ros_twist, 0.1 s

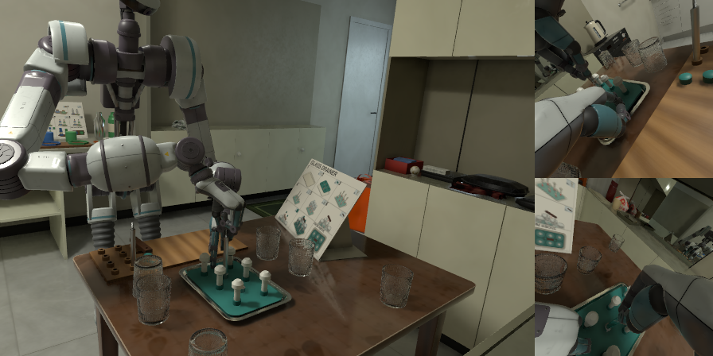R 588 139 143, 2 2 -100, 84 54 2, 0, tips 20 49 152, 25 62 153, 9 54 83. L 464 175 24, 3 -3 -100, -91 41 -4, 0, tips 45 -95 117, 40 -137 149, 8 -50 80. Base. Camera 1494 -330 572, -81 53 -24, 53 85 7

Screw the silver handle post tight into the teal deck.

right_twist: {linear: {x: 0.000, y: 0.000, z: 0.000}, angular: {x: 0.00, y: 0.00, z: 0.00}}
right_gripper: {position: 0.000}
right_thumb: {thumb_x: -0.010, thumb_y: -0.071, thumb_z: 0.037}
right_index: {index_x: -0.010, index_y: 0.079, index_z: 0.049}
right_middle: {middle_x: 0.000, middle_y: -0.009, middle_z: 0.015}
left_twist: {linear: {x: 0.000, y: 0.000, z: 0.000}, angular: {x: 0.00, y: 0.00, z: 0.00}}
left_gripper: {position: 0.000}
left_thumb: {thumb_x: 0.000, thumb_y: 0.000, thumb_z: 0.000}
left_index: {index_x: -0.006, index_y: 0.011, index_z: 0.000}
left_middle: {middle_x: 0.000, middle_y: 0.000, middle_z: 0.000}
cmd_vel: {linear: {x: 0.000, y: 0.000}, angular: {z: 0.00}}
